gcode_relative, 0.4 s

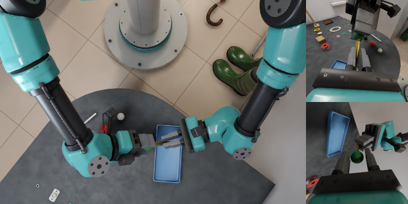R 696 0 962, 1 83 -56, -48 50 72, 42. L 690 62 936, 24 -96 -14, -94 -20 -27, 11. Camera 651 25 1759, -10 0 -100, 4 100 0

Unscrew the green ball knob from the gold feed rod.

T1 G91 G1 X-0.1 Y0.0 Z-0.4 A-9.4 B36.3 C-29.7 S42.4
T2 G91 G1 X0.0 Y0.0 Z0.0 A0.0 B0.0 C0.0 S0.0
